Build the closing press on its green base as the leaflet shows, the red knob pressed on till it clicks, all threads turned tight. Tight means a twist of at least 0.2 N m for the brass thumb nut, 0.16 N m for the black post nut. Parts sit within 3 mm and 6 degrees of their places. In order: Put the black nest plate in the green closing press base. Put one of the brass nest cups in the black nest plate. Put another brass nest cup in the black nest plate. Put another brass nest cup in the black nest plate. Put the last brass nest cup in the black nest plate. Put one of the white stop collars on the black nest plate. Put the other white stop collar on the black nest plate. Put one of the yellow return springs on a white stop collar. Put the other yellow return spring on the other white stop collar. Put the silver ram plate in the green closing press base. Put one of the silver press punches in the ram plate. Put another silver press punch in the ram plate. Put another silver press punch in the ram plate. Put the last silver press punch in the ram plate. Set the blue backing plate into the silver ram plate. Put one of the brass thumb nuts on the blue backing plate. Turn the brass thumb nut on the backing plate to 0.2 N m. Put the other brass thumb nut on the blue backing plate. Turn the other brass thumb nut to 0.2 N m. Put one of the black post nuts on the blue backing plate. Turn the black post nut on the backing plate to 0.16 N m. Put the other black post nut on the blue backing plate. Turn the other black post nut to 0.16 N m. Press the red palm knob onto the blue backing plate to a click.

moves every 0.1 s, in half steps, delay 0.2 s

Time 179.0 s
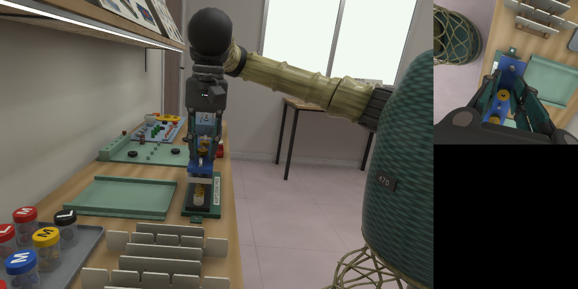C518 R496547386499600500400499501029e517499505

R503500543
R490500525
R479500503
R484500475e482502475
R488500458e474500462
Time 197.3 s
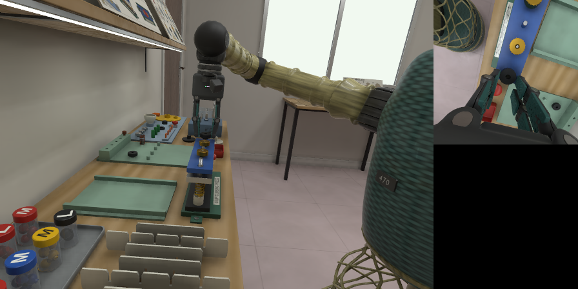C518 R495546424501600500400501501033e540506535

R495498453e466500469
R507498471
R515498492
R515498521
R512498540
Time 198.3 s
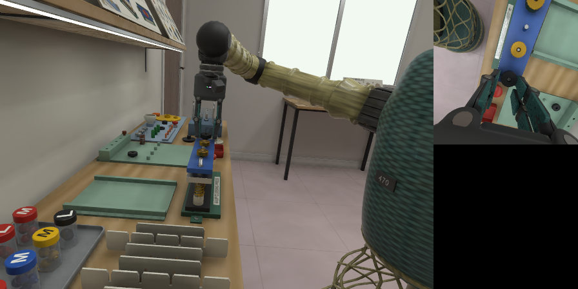C518 R496546427500600500400500502031e542507536

R490498458
R491498450e465492466
R495498455e468496469
R507498471e484500485
R515498492
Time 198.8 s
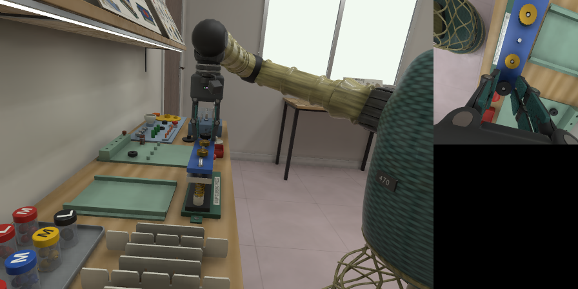C518 R495547418501600501400501502032e535505529

R515498521
R511498534
R510498526
hold
hold
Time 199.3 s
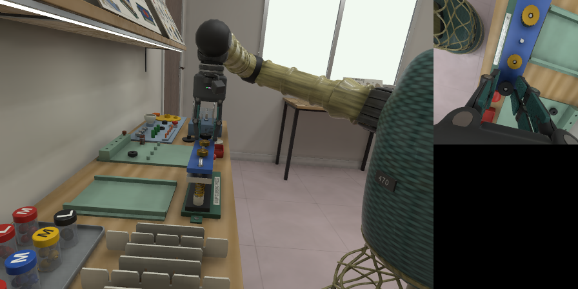C518 R496546422499600500400499502033e538506533

R508498501
R507498517
R507498535
R497498530e516508515
R487498508e496510499
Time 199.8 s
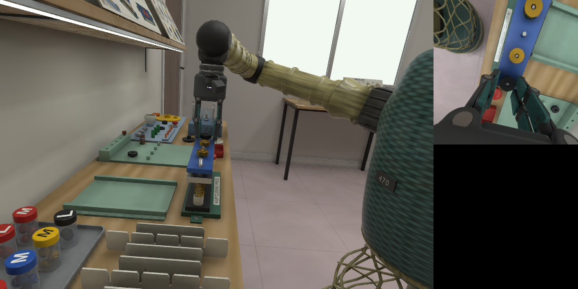C518 R496547425499600500400499502033e542506536

R485498479
R490500458
R491500450
R493498452
R505498470
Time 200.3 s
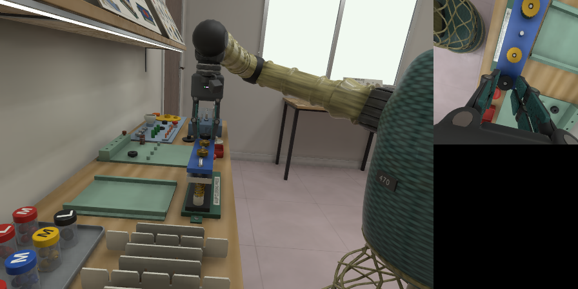C518 R495546420501600501400501502033e537505531

R516498490e501504504
R515498519e517510519
R512500538e530512531
R511500548
R507498546
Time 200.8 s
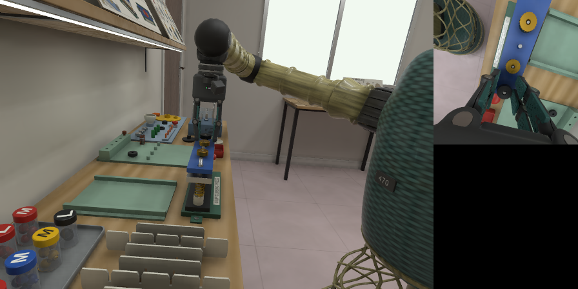C518 R496546420499600500400499502033e537506532

R496498528
R487498508
R486500484
R490500462e468496471
R490500448e461496464
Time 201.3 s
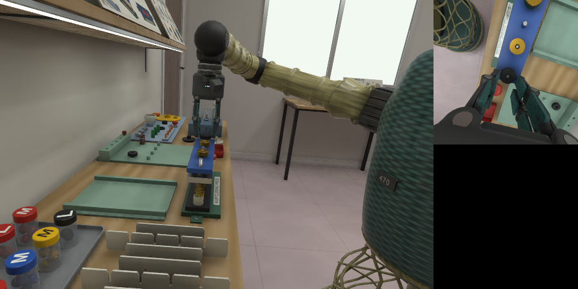C518 R495546426500600500400500502033e541506535

R492500448e465494464
R498500459
R503500478497500504500
R504500513497490504503
R503500535498476502500
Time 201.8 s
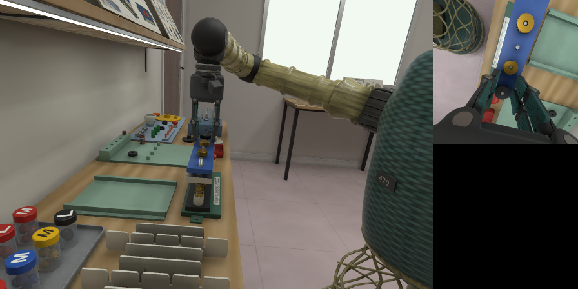C518 R495546416501600501400501501031e534505528

R502500529498450500500e519516521
R501500508500434500500e505516509
R500500500502454500500
R502500498500484500484
hold
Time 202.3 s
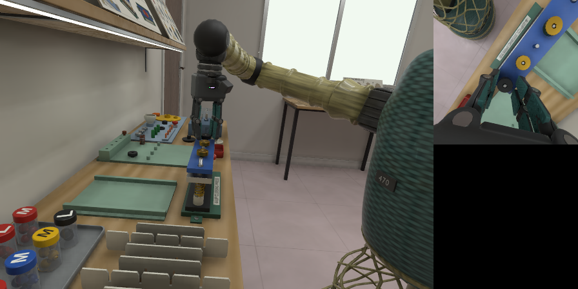C518 R496546421500600500408500461035e537508532

hold
hold
R500500500502504500500
R500500500500516500500
R500500500500528500500
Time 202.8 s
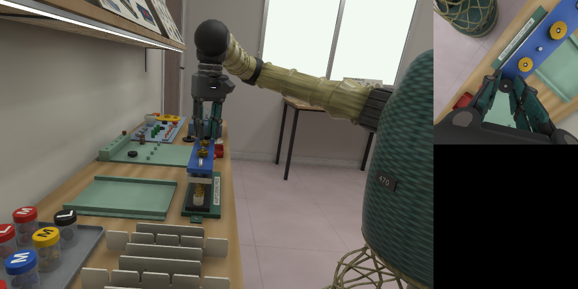C518 R496546421500600500408500462027e538508532

R500500500500534500500
R500500500500536500500e500500500
R500500498500536500500
R500500498500534500500
R500500498500522500500
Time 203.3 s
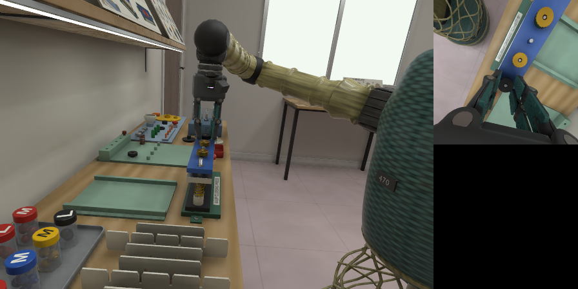C518 R496546422500600500401500489027e538507533

hold
hold
R500500498500516500500
R500500498500530500500e500500500
R500498498500522500500
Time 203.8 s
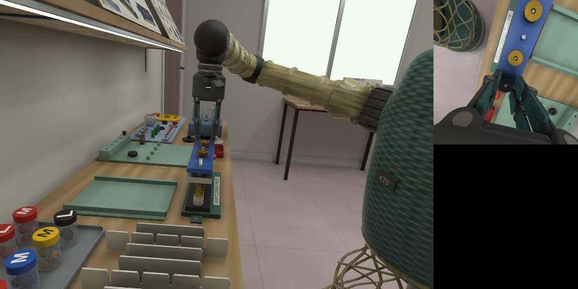C518 R496546422500600500400500503027e538505533

R500498498500510500500
hold
hold
R500498498500502500510
hold
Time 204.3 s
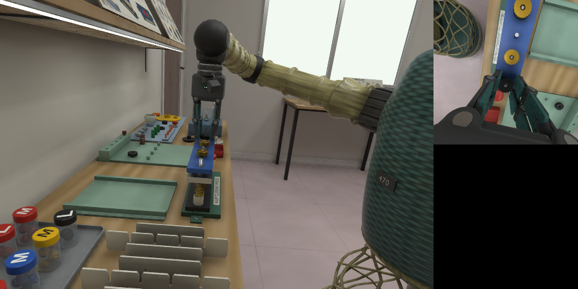C518 R496546422500600500401500512027e538506532

hold
hold
R500494500500502500500
R500482500
R489472504
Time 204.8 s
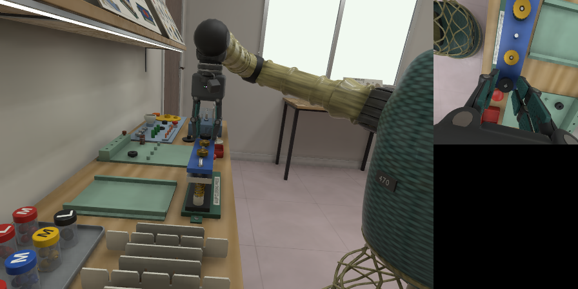C518 R496546422500600500401500513037e538505532

R472466514500498502500
R448478524497498504500e505500505
R428504535499496506500e503520509
R415536541500496510500
R415558541502496514500
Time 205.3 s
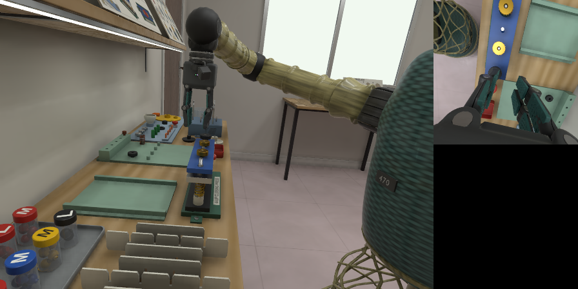C518 R482542428497600499401497510037e539505533

R417570542502494516500e508534513
R417574542501494518500e506536511
R413572541502496514500e499532504
R407560540503496507500e485530492
R407542536503494496500
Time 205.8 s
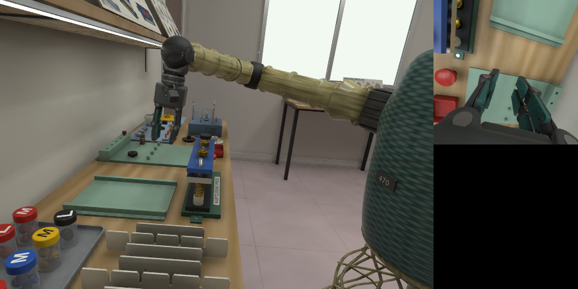C518 R461559438485599499401486506037e540513535

R415520529500494486500
R430504524501496482500e461500462
R447500516502498486500e465502464
R466502509502500490500
R483502503
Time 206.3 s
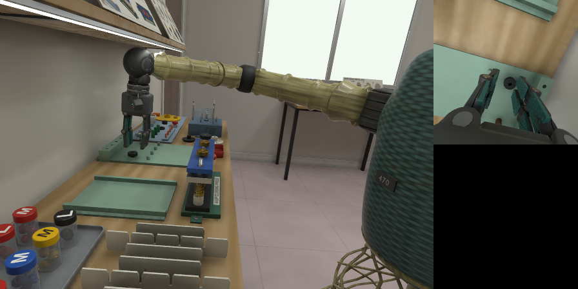C518 R438565447499600500400499502037e530516526

R494504501
R500502500500500500500
hold
hold
hold
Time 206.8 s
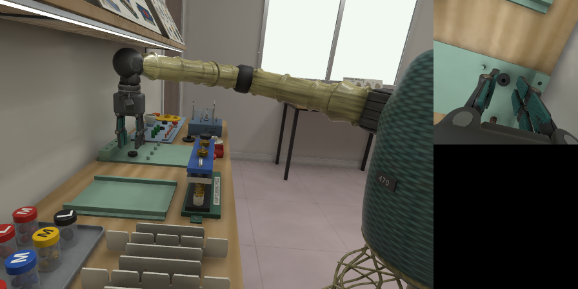C518 R437565447500600500400500502037e529516525

hold
R502508500
R506518501
R506526503
R504528503
R502522500
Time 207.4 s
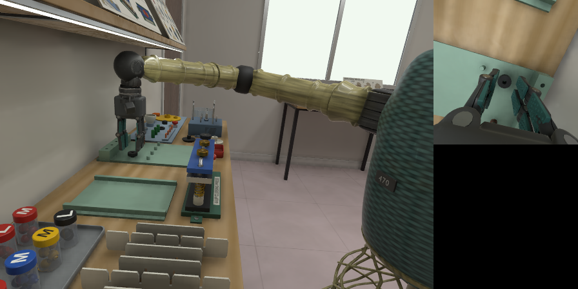C518 R438570448500600500400500502037e529517525

R500510500e498512500
R500502500
hold
hold
R502500498502498500485
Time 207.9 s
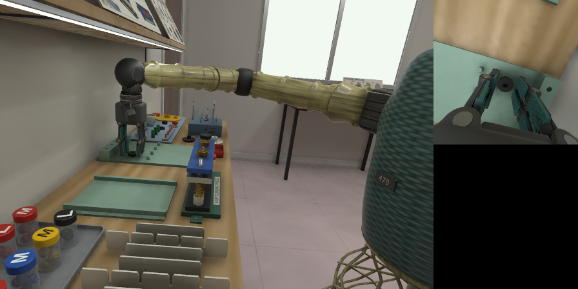C518 R438572448500600500400500502037e529519526

hold
R500498498500500500500
hold
hold
hold
R500488500
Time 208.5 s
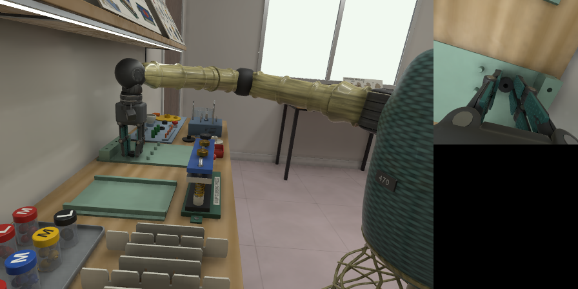C518 R438572448500600500400500502026e529519526

R503476496
R512470486501500504500
R525472471502500510500
R542482454502500516500e512494512
R558490438501500518500e514500514
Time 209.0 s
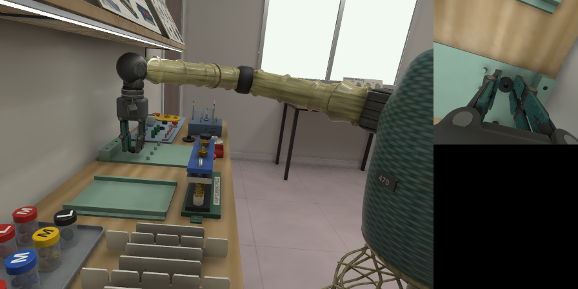C518 R442566443494600501400494502026e530516526

R572486428500500516500e511492510
R579476421498500510500e500486498
R577464419498500500500e486484484
R569454418499500492500e474476470
R564446415498500486500e466470458
